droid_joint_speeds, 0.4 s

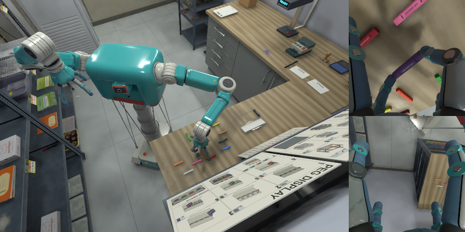R joints 128 32 -64 69 125 -115 -13, 354 -25 501, 0 0 -100, 0 100 0, 126, tips 0 -73 123, 72 0 123, 0 72 123, -72 0 123. L joints -13 79 6 117 -102 87 -22, 294 511 51, 1 0 -100, 72 -69 1, 56, tips 0 34 123, 86 0 117, 0 -35 123, -86 0 116. Torso joints 522. Base. Camera 721 554 1027, -52 -21 -83, -26 96 -8

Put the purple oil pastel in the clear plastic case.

[0.01, 0.00, 0.00, -0.02, 0.00, -0.01, -0.01, 0.00, 0.000, 0.000, 0.000, 0.000, 0.000, 0.000, 0.000, 0.000, 0.000, 0.000, 0.000, 0.000, -1.11, -0.34, 1.16, -0.07, 0.04, 0.04, 0.05, 0.68, 0.000, 0.000, 0.000, -0.009, 0.000, 0.003, 0.000, 0.000, 0.000, 0.015, 0.000, 0.008, -0.004, 0.000, 0.000, 0.000]
